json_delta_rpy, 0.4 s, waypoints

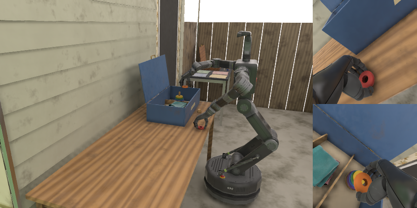R 537 -130 983, -4 0 -100, 100 1 -4, 55, tips 15 15 124, 21 84 126, 4 85 125, -12 80 122, -27 81 109. L 271 384 796, 0 0 -100, -100 -1 0, 45, tips 16 -17 124, 21 -77 125, 4 -78 125, -13 -71 121, -28 -74 109. Base. Camera -21 2176 1572, 33 -89 -31, -94 -35 1

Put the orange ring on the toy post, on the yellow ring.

{"right": {"position": {"x": 52.2, "y": -22.1, "z": -28.4}, "rotation": {"roll": 0.1, "pitch": -2.1, "yaw": -0.3}, "grip": 0.41, "thumb": {"thumb_x": 1.4, "thumb_y": 16.3, "thumb_z": -2.1}, "index": {"index_x": -0.8, "index_y": -10.7, "index_z": -1.1}, "middle": {"middle_x": -0.1, "middle_y": -5.7, "middle_z": -1.0}, "ring": {"ring_x": 0.0, "ring_y": -0.2, "ring_z": 0.0}, "little": {"little_x": 0.0, "little_y": -0.1, "little_z": 0.0}}, "left": {"position": {"x": -0.1, "y": 0.3, "z": -0.1}, "grip": 0.31, "thumb": {"thumb_x": 0.2, "thumb_y": -12.9, "thumb_z": -2.0}, "index": {"index_x": -0.9, "index_y": 7.9, "index_z": -1.0}, "middle": {"middle_x": 0.0, "middle_y": 4.2, "middle_z": -0.8}, "ring": {"ring_x": 0.0, "ring_y": -0.5, "ring_z": 0.0}, "little": {"little_x": 0.0, "little_y": -0.3, "little_z": 0.0}}, "base": {"forward": 0.1, "left": 0.0, "turn_left": 0.0}}
